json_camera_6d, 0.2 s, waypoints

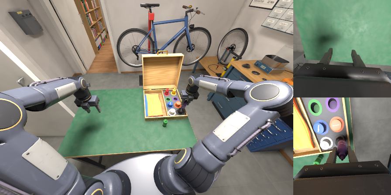R 293 45 746, 0 67 74, 100 2 -2, 31. L -337 85 627, -1 67 74, 100 -4 5, 58. Base. Head -12 48. Camera 1597, 0 -67 -74
{"right": {"position": [0.293, 0.045, 0.746], "rotation": [0.027, -0.744, 0.668, 1.000, 0.020, -0.018], "gripper": 0.031}, "left": {"position": [-0.337, 0.085, 0.627], "rotation": [-0.061, -0.743, 0.666, 0.998, -0.041, 0.045], "gripper": 0.058}, "base": [0.000, 0.000, 0.000], "head": [-0.207, 0.838]}

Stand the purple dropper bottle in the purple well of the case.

{"right": {"position": [0.287, 0.013, 0.774], "rotation": [0.027, -0.747, 0.665, 1.000, 0.019, -0.019], "gripper": 0.029}, "left": {"position": [-0.337, 0.085, 0.627], "rotation": [-0.061, -0.743, 0.666, 0.998, -0.042, 0.044], "gripper": 0.058}, "base": [0.000, 0.000, 0.000], "head": [-0.207, 0.838]}
